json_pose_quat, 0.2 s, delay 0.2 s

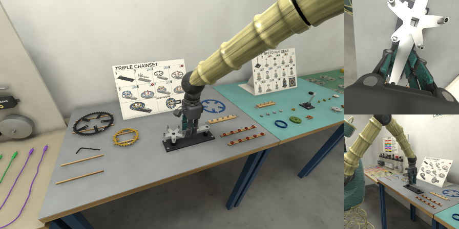R 653 -44 922, 1 -1 -100, 92 38 1, 29. Base. Camera 138 5 1383, 81 5 -59, 6 -100 0
{"arm": {"position": [0.653, -0.044, 0.922], "rotation": [0.006, 0.556, 0.831, 0.001], "gripper": 0.029}, "base": [0.000, 0.000, 0.000]}

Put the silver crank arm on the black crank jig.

{"arm": {"position": [0.653, -0.044, 0.920], "gripper": 0.000}}
